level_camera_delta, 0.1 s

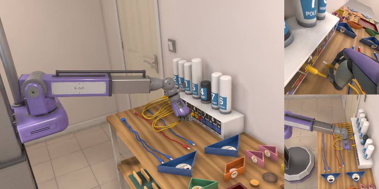R 164 730 1350, 14 93 35, 40 27 -88, 0, tips 18 39 104, 19 60 103, 7 32 70, -8 29 64, -17 31 57. Base. Camera 767, -4 38 92, 99 11 0

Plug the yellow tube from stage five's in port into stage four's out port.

R507506503500500500500t504525475i505479486m500500501r499501499l501500501 B500500500
